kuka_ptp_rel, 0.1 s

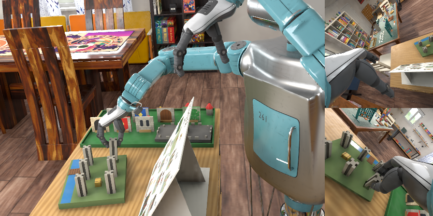R joints 78 68 -75 113 46 -77 75, 529 -363 97, 2 1 -100, 90 -43 1, 21, tips 15 28 124, 21 63 125, 4 65 125. L joints 132 24 -64 94 88 -115 69, 433 99 475, 0 0 -100, -100 0 0, 96, tips 15 12 123, 21 -106 124, 4 -106 125. Torso joints 281. Base. Camera 859 812 734, -38 -84 -40, -89 44 -8

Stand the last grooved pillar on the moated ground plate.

R: PTP_REL {A1 -0.04, A2 -0.12, A3 -0.03, A4 -0.11, A5 -0.08, A6 0.03, A7 0.03}
R: GRIP(6.2)
